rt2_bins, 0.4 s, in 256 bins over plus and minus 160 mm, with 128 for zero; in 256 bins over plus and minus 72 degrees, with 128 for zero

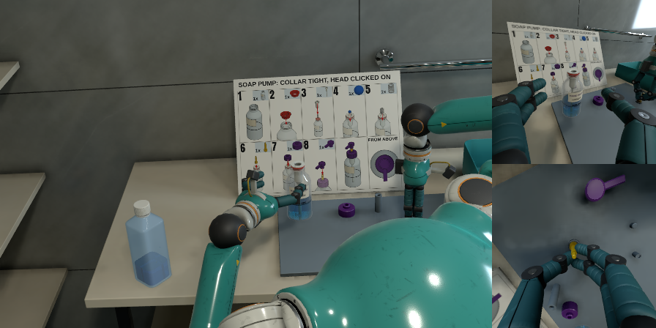R 386 -410 843, 0 0 -100, -60 80 0, 0, tips 0 -6 144, 12 9 147, -12 2 144. L 547 -152 952, 45 -89 -9, -89 -45 0, 83, tips 0 51 145, 12 -50 147, -12 -49 146. Base. Camera -578 674 1768, 73 -48 -48, -58 -81 -7

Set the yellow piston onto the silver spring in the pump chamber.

0 128 128 141 128 128 128 255 128 128 128 128 128 128 128 128 128 128 128 128 128 128 128 86 128 128 128 128 128 128 128 128 128 128 128 128
